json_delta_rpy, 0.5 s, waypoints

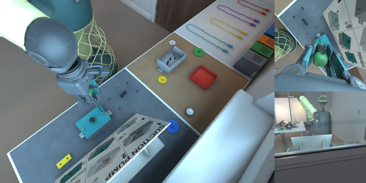R 713 -389 228, 1 0 -100, 50 -86 0, 31. Camera 960 -454 645, -28 37 -89, 80 60 -1

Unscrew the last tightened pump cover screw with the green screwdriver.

{"arm": {"position": {"x": -1.3, "y": -1.5, "z": 0.2}, "rotation": {"roll": -0.3, "pitch": 0.0, "yaw": -60.5}, "grip": 0.19}}
